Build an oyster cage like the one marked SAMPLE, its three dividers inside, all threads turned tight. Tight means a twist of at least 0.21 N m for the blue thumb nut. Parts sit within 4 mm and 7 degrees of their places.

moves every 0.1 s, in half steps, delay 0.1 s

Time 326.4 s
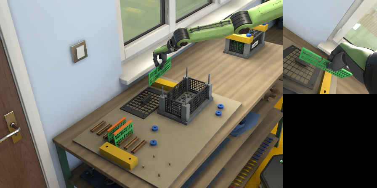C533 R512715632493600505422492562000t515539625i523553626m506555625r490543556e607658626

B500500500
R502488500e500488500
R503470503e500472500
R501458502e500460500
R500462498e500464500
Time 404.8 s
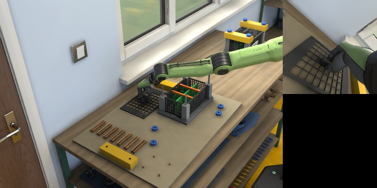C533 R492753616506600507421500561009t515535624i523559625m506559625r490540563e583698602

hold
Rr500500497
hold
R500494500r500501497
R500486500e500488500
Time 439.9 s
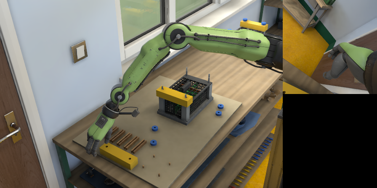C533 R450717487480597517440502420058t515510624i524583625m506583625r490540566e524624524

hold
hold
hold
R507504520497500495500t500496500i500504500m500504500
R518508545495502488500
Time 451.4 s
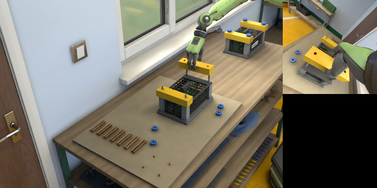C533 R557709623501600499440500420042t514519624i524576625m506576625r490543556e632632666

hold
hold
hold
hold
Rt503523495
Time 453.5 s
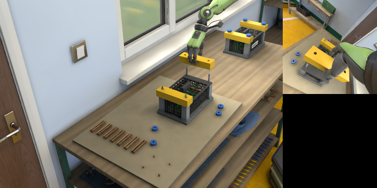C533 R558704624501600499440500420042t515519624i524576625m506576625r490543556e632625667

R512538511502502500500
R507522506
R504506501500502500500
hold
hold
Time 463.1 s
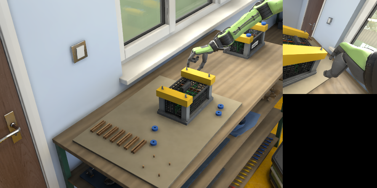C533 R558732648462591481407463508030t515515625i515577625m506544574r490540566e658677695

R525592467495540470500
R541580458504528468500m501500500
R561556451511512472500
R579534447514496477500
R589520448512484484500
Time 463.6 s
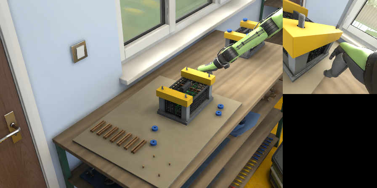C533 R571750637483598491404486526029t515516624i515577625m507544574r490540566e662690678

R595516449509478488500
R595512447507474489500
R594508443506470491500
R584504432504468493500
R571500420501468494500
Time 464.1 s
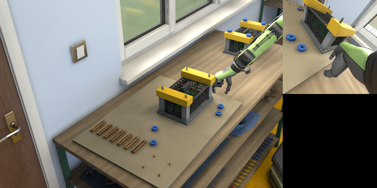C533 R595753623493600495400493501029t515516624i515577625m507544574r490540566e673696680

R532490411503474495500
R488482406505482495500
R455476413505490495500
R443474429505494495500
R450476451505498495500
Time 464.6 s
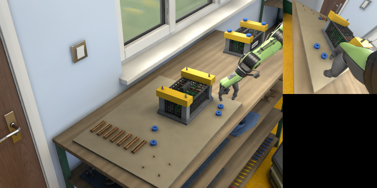C533 R592748601498600498401497486029t515516624i515577625m507544574r490540566e669698659

R460480468503500495500
R477488484
R491494494
R500498500500500500500
hold
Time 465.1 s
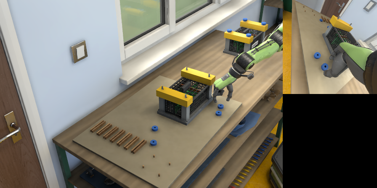C533 R586745597500600500401500486029t515516624i515577625m507544574r490540566e665696652

hold
R498500501
hold
R498498501500502500500
R498498501
hold
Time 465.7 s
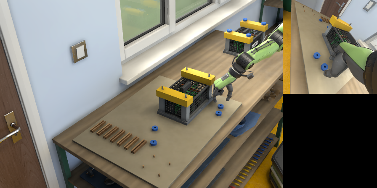C533 R586745597500600500401500487029t515516624i515577625m507544574r490540566e664695652

hold
hold
R500508500
R500524500e500518500
R500538500e500538500
R500546500e500548502
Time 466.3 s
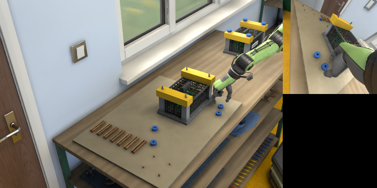C533 R586750597500600500401500487029t515516624i515577625m507544574r490540566e664699651

R500538498e500542502
R500524498e500528500
hold
hold
hold
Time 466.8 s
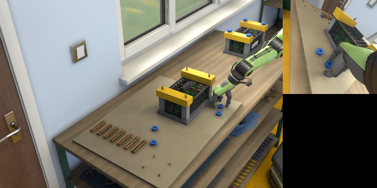C533 R586755597500600500401500487029t515516624i515577625m507544574r490540566e664705651

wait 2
Rt500509500i500492500
Rt500512500i500488500
Rt500512500i500488500
Rt500502499i500497499
Rt500506498i501492498m500500499r500500498
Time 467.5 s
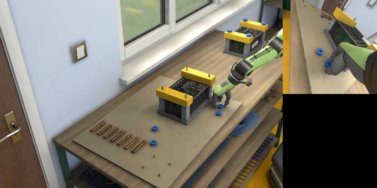C533 R585755597500600500401500487014t515527625i515568626m507543574r490540566e664705651

Rt501510497i502488497m500500497r500500497
Rt501511498i502488498r500500497
Rm500500497r500500497
Rm500500497r500500497
Ri501489497m500500497r500500497
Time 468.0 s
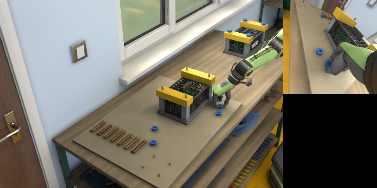C533 R585755597500600500401500487011t515528624i516567625m507544571r490541562e664705651

Rm500500497r500500497
R502498500
R502484500m500500497r500501497e500484500
R500466500e500466500
R499450498m500500497r500501498e498454500
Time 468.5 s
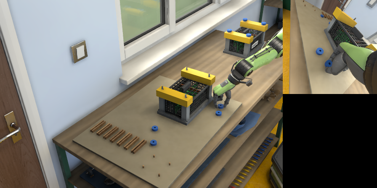C533 R586753597500600500401500487012t515528624i515566625m507544566r490541558e664702652

R500446500e500456500
R500450500m500501498r500501499e500456502
R500456500e500456500
R500458500e500456500
R500458500e500456500
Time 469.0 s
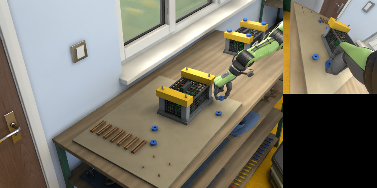C533 R586740597500600500401500487012t515528624i515566625m507545563r490542556e664690652

R500466500e502458499
R500482500e502472499
hold
hold
hold
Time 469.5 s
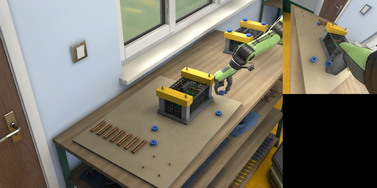C533 R585734597500600500401500487012t515528624i515566625m507545563r490543556e664684651

hold
R503478511498508501500
R502456525496518501500
R498434543496528501500
R489422553495536503500
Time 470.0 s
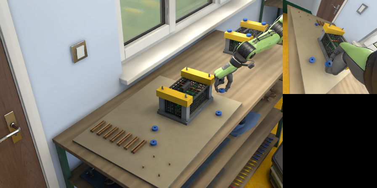C533 R586729601499600498400499496012t515528624i515566625m507545563r490543556e663684656

R475422560497540505500
R461428560497542503500
R441450558500538502500
R424474558502534500500
R412490557502526499500
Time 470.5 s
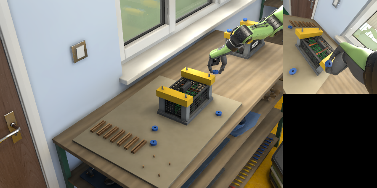C533 R576712616495600497405496530012t515528624i515566625m507545563r490543556e654676660

R408496556502518499500
R411500552502508499500
R418500550502502499500
R433502546503498497500
R447504541
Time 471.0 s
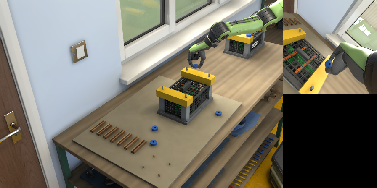C533 R553712629498600499409498541012t515528624i515566625m507545563r490543556e643663653

R465506533502496499500
R480508522
R491504512500498498500
hold
hold
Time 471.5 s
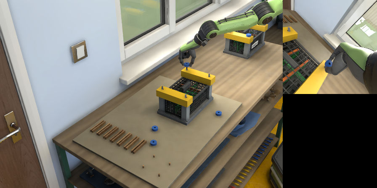C533 R546713635500600500408500539012t515528624i515566625m507545563r490543556e639656650

hold
hold
R502498500
hold
R504498501500502502500
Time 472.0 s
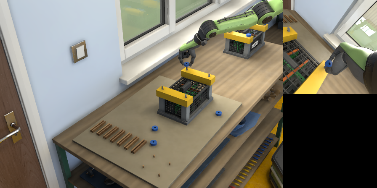C533 R546713635500600500408500539012t515528624i515566625m507545563r490543556e639657650

hold
R502500500500500500500
hold
hold
hold
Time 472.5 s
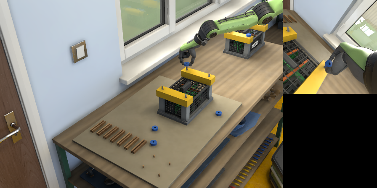C533 R547713635500600500408500540012t515528624i515566625m507545563r490543556e640657651

R500498500
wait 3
R500500498
hold
R502502499
R502504500
R500506500e500508500
R500508500e500510500
R500508500e500512500
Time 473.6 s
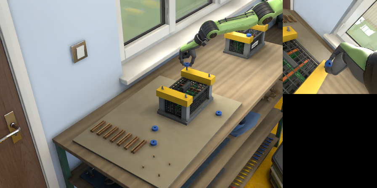C533 R547714635500600500408500539012t515528624i515566625m507545563r490543556e639659651

R500508500e500510500
R500508500e500510500
R500508500e500510500
R500508500e500510500
R502508500e500510500
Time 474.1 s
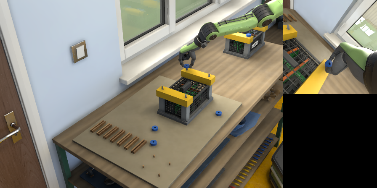C533 R546717635500600500408500540012t515528624i515566625m507545563r490543556e639661651

R500508500e500508500
R500506500
R500504498
R500504500
hold
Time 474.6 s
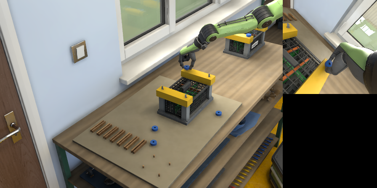C533 R546718635500600500408500539012t516528624i515566625m507545563r490543556e639662651

hold
Rt501508498i501493498
Rt500502500i500498500
Rt500499500i500501500
Rt500498500i500502500
Rt500497500i500503500
Rt500495500i500504500m500500501
Rt500492500i500507500m500499505r500498505
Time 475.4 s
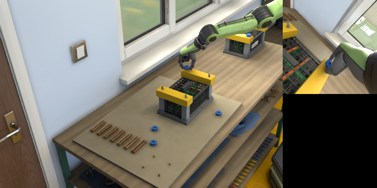C533 R546719635500600500408500539018t515524624i515569625m507545563r490543556e639662651

Ri500506500m500500506r500497506
Rm499500506r500498506
Ri500502500m499500506r500500505
hold
Rm500499503r500500503
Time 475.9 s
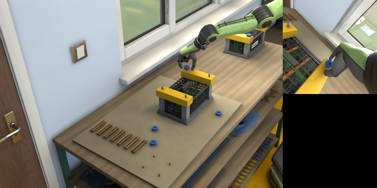C533 R546719635500600500408500539027t515517624i515576625m506544573r490540565e639662651

hold
Rm500500501r500500501
hold
R502500499
R512498495500502500500
R520498493502504500500
R525498500502508499500
R525500508502510499500
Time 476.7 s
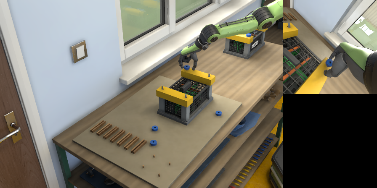C533 R549718634500600501409499541028t515517624i515577625m506543574r490540566e641666653

R527500509502510499500
R531500501502508499500i500495500
R533500490i500494500
R531500481i501492500
R522500470500496500500
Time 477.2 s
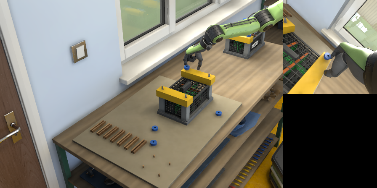C533 R556718635501600502412499547030t515517624i514580625m506543574r490540566e645671657

R505500462498490501500i502492500
R488500464496488501500
R474500473498488501500i501499500
R464502487498490500500
R465502500498494500500i500504500
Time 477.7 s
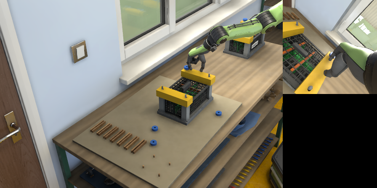C533 R555718628500600500408500540024t515517624i516569625m506543574r490540566e644669653

R470502513i500507500
R476502523i499509500
R485500529502504500500i498509501
R495500536502508499500i498508501
R510500535504510499500i498506500
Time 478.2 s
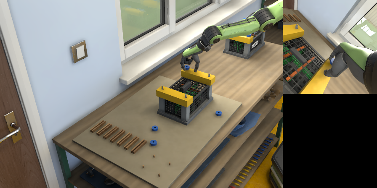C533 R549718631500600500408500539028t515517624i516577625m506544574r490540566e641665651

R521500526504512499500i498501500
R529498509502510500500i499498500
R529498499502508500500i500496500
R530500489
R527500482i501495500
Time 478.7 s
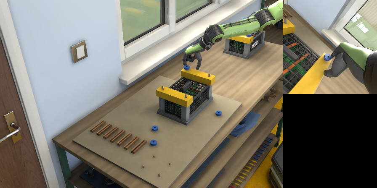C533 R555718636500600502412499547030t515517624i514581626m506544574r490540566e644670657

R522500470498496500500i502493500
R509500463498490500500i502492500
R489500462498486501500
R472502471498488501500i502498500
R464504487498492500500
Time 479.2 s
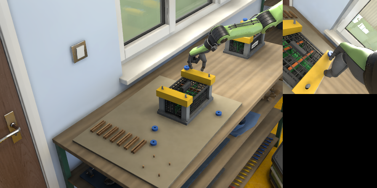C533 R557718629499600501409499542025t515517624i515571625m506543574r490540566e645670654

R465504502498494500500i501504500
R468502513i500506500
R476500521i499507500
R487498530502504500500i498507501
R496498534502508499500i498506501
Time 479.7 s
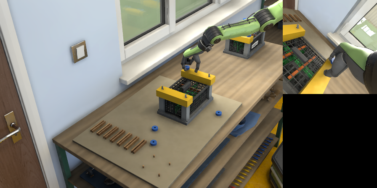C533 R549719630500600500408500538026t515517624i517574625m506544574r490540566e641665651

R508500533504512499500i498504500
R521500524504512499500i498500500
R529500509502510500500
R531498499502508500500i499497500
R531500489
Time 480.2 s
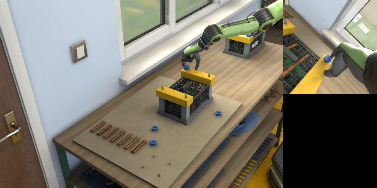C533 R553718636500600501411499546030t515517624i514581626m506544574r490540566e643669656

R527500482i501495499
R519500472498494500500i502494500
R506500466498490500500i501496500
R488500464498488500500i502496500
R472502473498488501500
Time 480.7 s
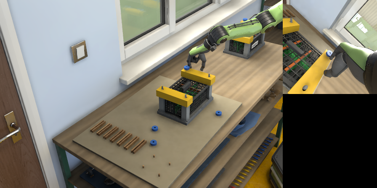C533 R558718631500600501410499544027t515517624i514574625m506543574r490540566e645671655

R464502487498490501500
R463504501498494500500i500505501
R468502513i500507501
R474502522i499508501
R485502529502504500500i499508501
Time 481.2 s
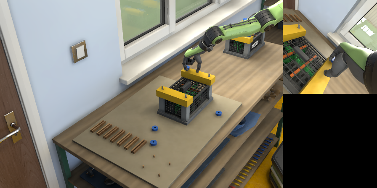C533 R551718629500600500408500538025t515517624i517572625m506543574r490540566e641666650

R495500536502508500500i498507500
R508500535504510499500i498505500
R521500526504512499500i498500500
R527498509502510499500i500498500
R530500497502508499500i500496500
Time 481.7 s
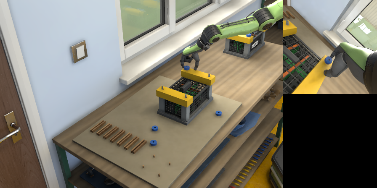C533 R552719636500600501411500545030t515517624i514581626m506544574r490540566e643667655

R530500489
R529500482i501494500
R519500472500494500500i502493499
R507500463498490501500i502492499
R489500462496488501500
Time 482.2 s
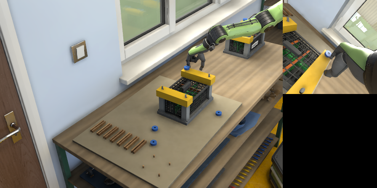C533 R558719633501600502411500546028t515517624i514577625m506543574r490540566e646671657

R472500471496488501500
R464504489498490500500
R467502502i500504501
R472500514500496500500i500505501
R476500523500500502500i499507501
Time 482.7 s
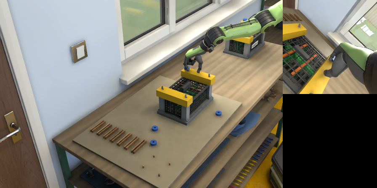C533 R552719628500600500408500538025t515517624i517570625m506543574r490540566e642667651

R484500531502504500500i498507501
R492500535502506500500i498507501
R488500532i498504500
R485500521500500500500i498500500
R488498505i500498500
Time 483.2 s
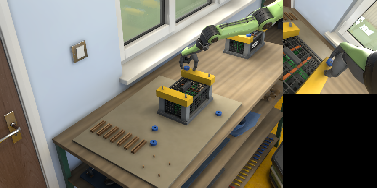C533 R547719635500600500408500540029t515517624i515579626m506543574r490540566e640663651

hold
hold
hold
Ri500499499
hold
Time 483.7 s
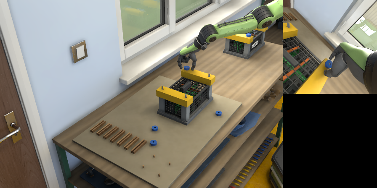C533 R546719635500600500408500539028t515517624i515577626m506543574r490540566e639662650

hold
hold
hold
R504498499
R509498498500502500500
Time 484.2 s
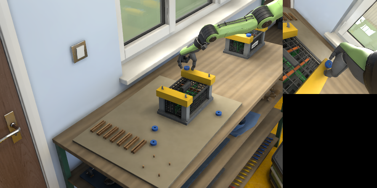C533 R547719635500600500408500539028t515517624i515576625m506543574r490540566e640662651

R519498507502508499500
R528498513502512499500
R533500508502512499500
R534500494
R535500484502504500500
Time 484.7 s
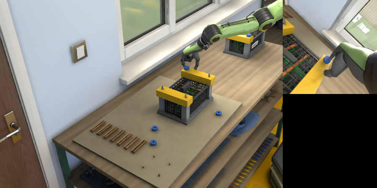C533 R553718637501600502411500546028t515517624i515578625m506543574r490540566e643668656

R532500477500500500500
R522500470500496500500i501494500
R507500463498490500500
R489500462496488501500i502494501
R475502469496488501500
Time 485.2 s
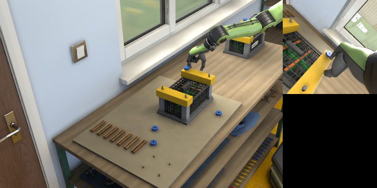C533 R558718631500600501410499544026t515517624i514574625m506543574r490540566e645671655

R464504485498490500500
R465504500498492500500i501504500
R470502513i500504500
R476500523i499507500
R485498527502504500500
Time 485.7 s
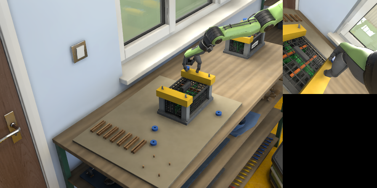C533 R550719629500600500407500538026t515517624i517573625m506543574r490540566e641665650

R496498532502508500500i498505500
R508500533504510499500
R521500526504510499500i498501500
R528500511502510499500i499499500
R529498499502508499500i499497500
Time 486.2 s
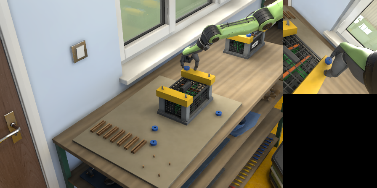C533 R551719636500600502410500544030t515517624i514580626m506544574r490540566e643667655

R531500489502506500500
R531500483500502500500i501495500
R521500472498496500500i502493499
R507500465498490500500i502493499
R491500463498488501500i502494499
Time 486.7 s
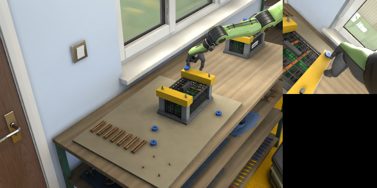C533 R558719633501600502411500546028t515517624i513577625m506543574r490540566e645671656

R475500469498488501500i502498500
R464504485498490501500i501501501
R463504499498494500500i501503501
R470502513500496500500i500505501
R476500521i499507501
